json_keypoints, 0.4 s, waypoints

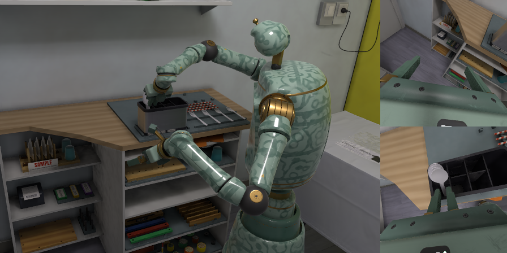R 587 -46 166, 37 -47 -80, -79 -61 -1, 15. L 535 299 92, 71 -41 -57, -49 -87 1, 110. Base. Camera 228 1472 782, 11 -90 -42, -99 -15 7
{"right": {"points": [542.5, 11.5, 261.8, 600.5, -35.0, 166.0, 573.0, -56.0, 165.8]}, "left": {"points": [449.0, 348.3, 160.2, 502.6, 242.4, 92.8, 566.8, 355.5, 91.7]}, "base": [0.0, 0.0, 0.000]}

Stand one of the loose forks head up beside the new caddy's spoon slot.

{"right": {"points": [501.6, -35.2, 284.1, 549.5, -63.2, 175.9, 518.0, -87.3, 175.5]}, "left": {"points": [448.8, 347.7, 160.5, 502.4, 241.9, 93.1, 566.6, 355.0, 92.0]}}
